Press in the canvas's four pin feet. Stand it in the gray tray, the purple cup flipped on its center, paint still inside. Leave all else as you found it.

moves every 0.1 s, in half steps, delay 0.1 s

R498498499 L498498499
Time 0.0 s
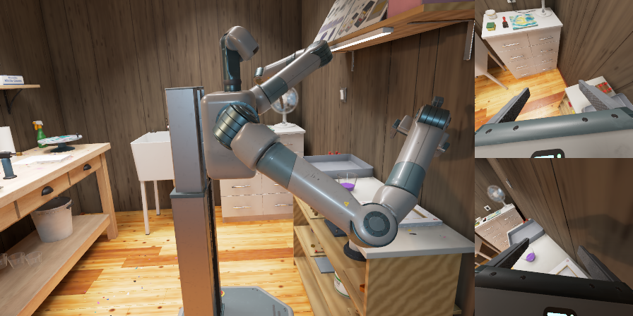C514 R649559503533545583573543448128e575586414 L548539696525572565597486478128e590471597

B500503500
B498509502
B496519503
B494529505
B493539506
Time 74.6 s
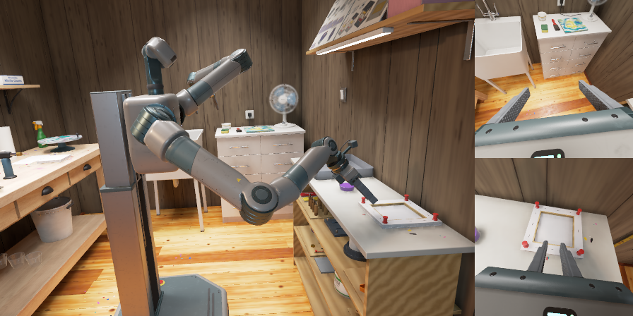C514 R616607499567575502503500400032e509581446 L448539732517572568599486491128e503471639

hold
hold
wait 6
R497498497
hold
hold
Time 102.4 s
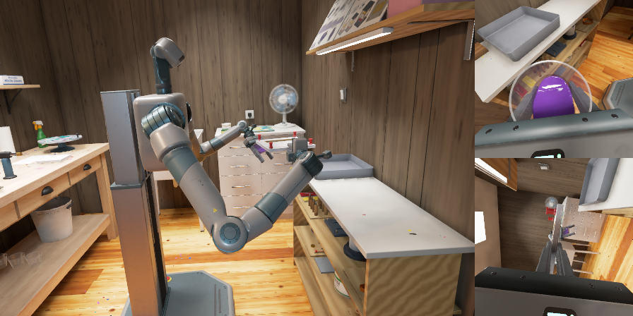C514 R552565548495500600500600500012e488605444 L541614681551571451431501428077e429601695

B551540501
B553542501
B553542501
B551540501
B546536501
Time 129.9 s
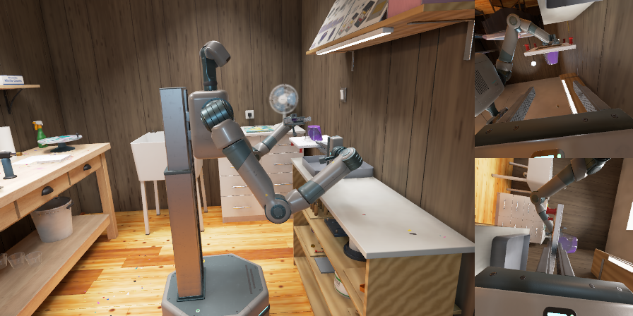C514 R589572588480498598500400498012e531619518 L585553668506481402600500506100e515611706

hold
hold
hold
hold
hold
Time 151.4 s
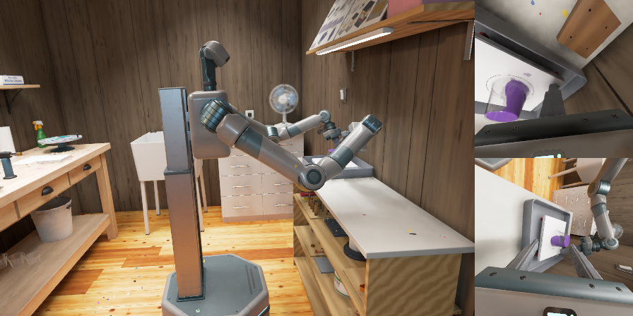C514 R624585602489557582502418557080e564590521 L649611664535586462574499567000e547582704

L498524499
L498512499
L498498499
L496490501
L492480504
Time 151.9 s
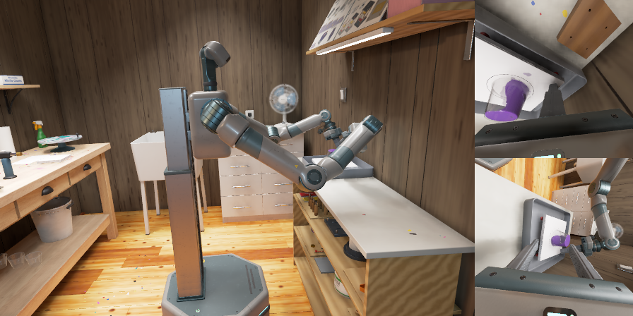C514 R625585602489557582502418557080e564590521 L649611664534587463574500567000e548581704

L483464513497500497500
L473448524496500494500
L459434539492500493500
L452422549491500490540
L445414555489500490540
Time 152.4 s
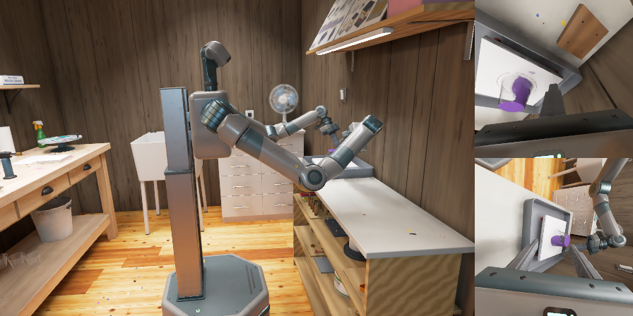C514 R624585602489557582502418557080e564590520 L645602669536584460574500567000e545581709

L443412556489500490540e459496552
L446416553489500490540
L452424547490500492540
L465446535492502493540
L476466521495502496540
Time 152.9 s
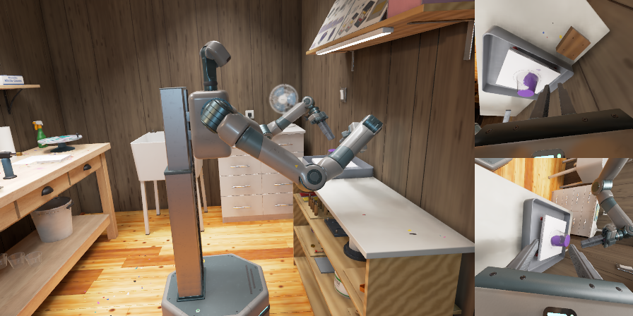C514 R624585602489557582502418557080e564590520 L634585681542578454574500568036e536580720

L489484509496502499540
L495492502500500500500
L499496497500500500500
hold
hold
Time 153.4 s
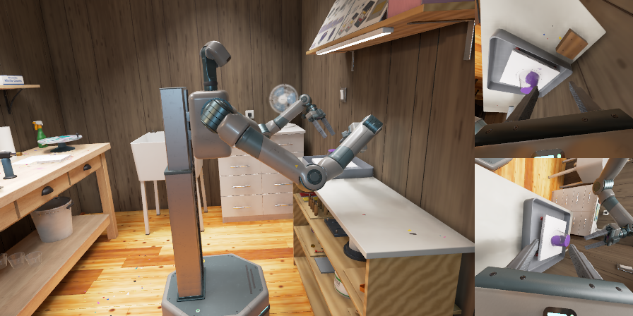C514 R625585602489557581502418557080e564590521 L632582683543577452574500567080e534579723

hold
hold
hold
hold
hold
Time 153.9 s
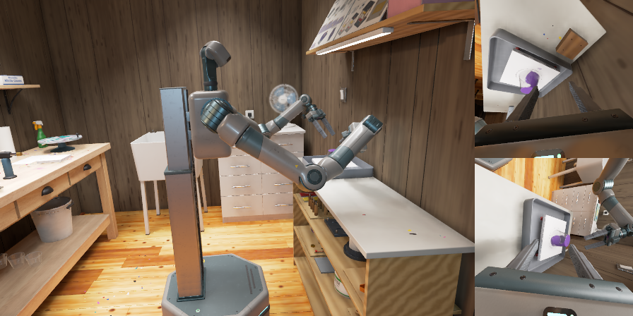C514 R624585602489557581502418557080e564590521 L632582683543577452574500567080e534579723

hold
hold
hold
hold
hold
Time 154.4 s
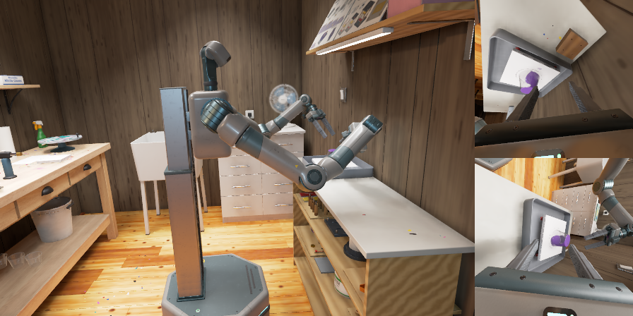C514 R624585602489557581502418557080e564590521 L632582683543577452574500567080e534579723

hold
hold
hold
hold
hold
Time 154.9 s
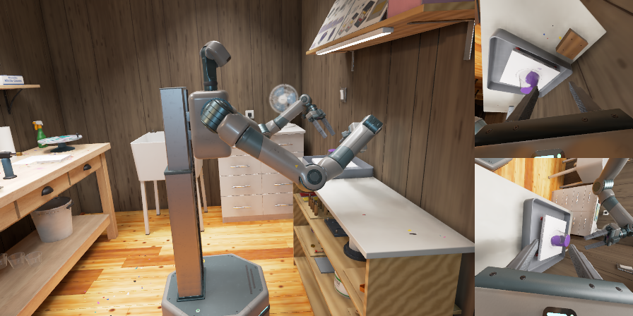C514 R624585602489557581502418557080e564590521 L632582683543577452574500567080e534579723

done
